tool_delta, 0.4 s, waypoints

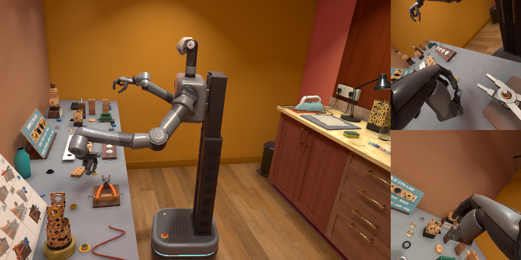R -520 500 2067, -57 82 3, -82 -58 6, 26, tips 16 25 124, 25 68 124, 6 68 124, -13 40 66. L -458 747 1301, 0 100 3, 3 3 -100, 8, tips 18 -28 108, 25 -60 109, 6 -45 65, -13 -42 58. Base. Camera 809, 3 34 94, 100 -9 0

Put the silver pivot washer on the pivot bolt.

R500500499500500500499t500500500i500499500m500500500r500500499 L512508452500499471492t500498499i500504498m500500500r500500500 B500500500
